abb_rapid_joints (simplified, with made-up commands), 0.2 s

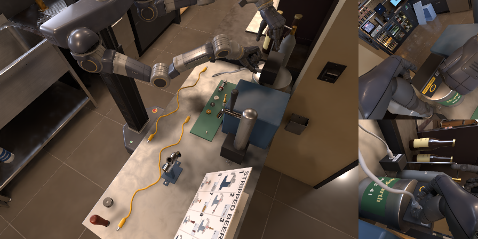R joints -27 70 0 45 19 -63 -79, 698 148 226, 69 1 -72, -1 100 0, 5, tips 15 31 125, 16 57 126, 7 44 65, -9 41 58, -21 40 52. L joints 32 96 -65 46 89 -70 -14, 708 222 314, 10 -9 -99, -88 46 -13, 65, tips 15 8 124, 15 -100 125, 6 -43 74, -10 -40 66, -21 -39 60. Torso joints 591. Base. Camera 796 -612 893, -34 45 -83, 87 49 -9
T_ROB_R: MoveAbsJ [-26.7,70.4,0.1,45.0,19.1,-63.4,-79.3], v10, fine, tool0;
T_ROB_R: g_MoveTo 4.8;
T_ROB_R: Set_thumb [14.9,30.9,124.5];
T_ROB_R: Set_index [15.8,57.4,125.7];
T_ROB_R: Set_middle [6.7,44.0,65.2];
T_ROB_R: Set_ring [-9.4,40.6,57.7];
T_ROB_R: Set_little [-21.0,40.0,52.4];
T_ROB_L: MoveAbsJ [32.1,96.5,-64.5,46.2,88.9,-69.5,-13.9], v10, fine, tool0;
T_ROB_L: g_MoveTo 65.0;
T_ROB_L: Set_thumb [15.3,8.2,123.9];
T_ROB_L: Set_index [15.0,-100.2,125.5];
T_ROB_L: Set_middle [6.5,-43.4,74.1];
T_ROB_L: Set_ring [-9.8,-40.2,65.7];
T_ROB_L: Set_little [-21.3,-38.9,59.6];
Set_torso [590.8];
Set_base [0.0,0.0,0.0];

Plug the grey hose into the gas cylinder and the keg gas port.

T_ROB_R: MoveAbsJ [-26.9,70.1,0.0,45.6,19.0,-63.8,-79.1], v20, fine, tool0;
T_ROB_R: g_MoveTo 0.0;
T_ROB_R: Set_thumb [17.5,52.8,117.0];
T_ROB_R: Set_index [19.8,37.5,117.1];
T_ROB_R: Set_middle [6.8,45.0,62.9];
T_ROB_R: Set_ring [-9.9,40.9,57.4];
T_ROB_R: Set_little [-21.0,41.0,51.4];
T_ROB_L: MoveAbsJ [32.2,96.5,-64.5,46.5,88.9,-69.5,-13.8], v10, fine, tool0;
T_ROB_L: g_MoveTo 63.2;
T_ROB_L: Set_thumb [15.3,3.7,124.4];
T_ROB_L: Set_index [14.9,-98.6,125.4];
T_ROB_L: Set_middle [6.5,-43.5,73.5];
T_ROB_L: Set_ring [-9.8,-40.2,65.6];
T_ROB_L: Set_little [-20.6,-39.0,59.1];
Set_base [-0.1,0.0,0.0];
